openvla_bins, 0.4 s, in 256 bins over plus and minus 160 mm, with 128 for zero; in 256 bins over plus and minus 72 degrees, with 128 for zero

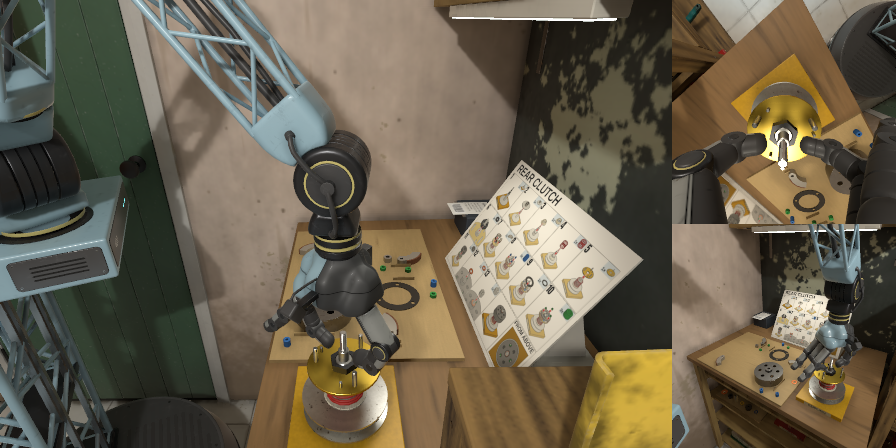R 11 187 586, 4 89 46, -77 -26 59, 39, tips 0 -33 158, 30 122 160, 0 30 160, -30 123 159. Camera 570, -4 -89 -46

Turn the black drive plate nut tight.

128 136 131 128 127 128 49 128 133 128 128 127 129 128 125 128 128 128 128
